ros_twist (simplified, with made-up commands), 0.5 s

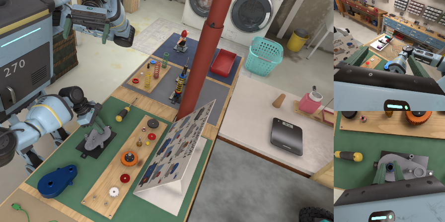R 434 10 59, 49 18 -85, 34 -94 0, 22. L 381 27 481, 41 -87 -29, -90 -43 0, 110. Base. Camera 841 -521 884, -17 68 -71, 91 39 16

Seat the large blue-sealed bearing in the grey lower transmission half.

right_twist: {linear: {x: 0.000, y: 0.000, z: -0.016}, angular: {x: 0.00, y: 0.00, z: 0.00}}
right_gripper: {position: 0.016}
left_twist: {linear: {x: 0.000, y: 0.000, z: 0.000}, angular: {x: 0.00, y: 0.00, z: 0.00}}
left_gripper: {position: 0.110}
cmd_vel: {linear: {x: 0.000, y: 0.000}, angular: {z: 0.000}}
